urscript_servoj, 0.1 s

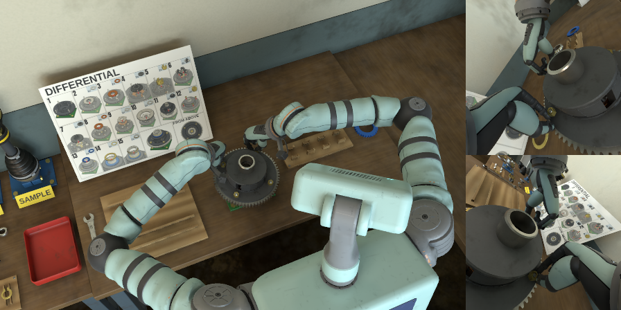R joints 90 53 -70 109 85 -68 56, 532 -27 94, 0 0 -100, 71 70 0, 0, tips 8 34 103, 13 48 105, 5 37 63. L joints 71 54 -47 113 89 -83 48, 527 85 93, 0 0 -100, -70 71 0, 0, tips 11 -28 105, 14 -45 104, 5 -36 63. Torso joints 165. Base. Camera -86 269 1180, 49 -18 -85, -37 -93 -1
servoj([1.5718, 0.9177, -1.2208, 1.9090, 1.4887, -1.1868, 0.9821]) # right
rq_move(255) # right
set_thumb([0.008, 0.034, 0.103]) # right
set_index([0.013, 0.048, 0.105]) # right
set_middle([0.005, 0.037, 0.063]) # right
servoj([1.2306, 0.9356, -0.8137, 1.9772, 1.5501, -1.4449, 0.8392]) # left
rq_move(255) # left
set_thumb([0.011, -0.028, 0.105]) # left
set_index([0.014, -0.045, 0.104]) # left
set_middle([0.005, -0.036, 0.063]) # left
set_torso([0.165])
set_base([0.000, 0.000, 0.0000])

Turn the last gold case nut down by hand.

servoj([1.5557, 0.9744, -1.2161, 1.9926, 1.4798, -1.1898, 1.0138]) # right
set_thumb([0.013, 0.030, 0.104]) # right
set_index([0.014, 0.048, 0.106]) # right
servoj([1.2650, 0.8778, -0.8331, 1.9147, 1.5390, -1.4485, 0.8353]) # left
rq_move(254) # left
set_thumb([0.013, -0.030, 0.104]) # left
set_index([0.013, -0.049, 0.106]) # left
set_base([0.000, 0.000, -0.0002])
